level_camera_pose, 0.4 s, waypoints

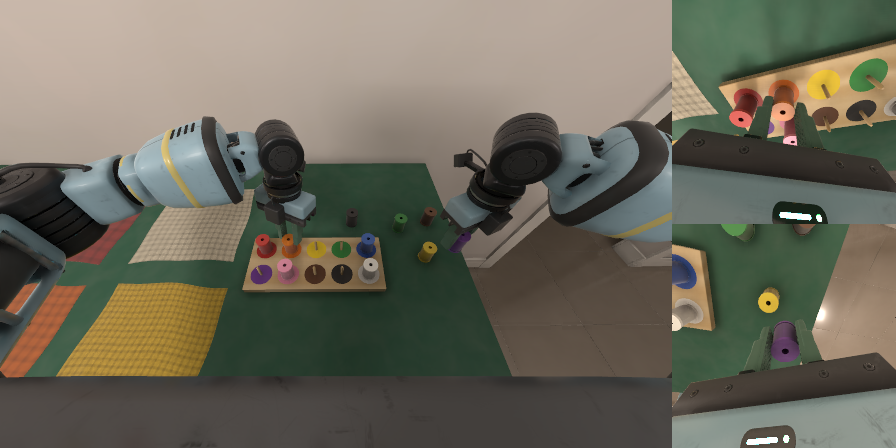R 243 378 257, 0 100 1, 91 0 41, 30. L -104 414 291, -6 99 -13, 89 -1 -45, 29. Base. Head 0 52. Camera 480, 0 79 62, 100 0 0
R561594314500600501591500541030 L474604323494599487589499455029 B500500500 E500500

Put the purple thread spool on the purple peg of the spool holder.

R561594314500600501591500541028 L474604323494599487589499455049
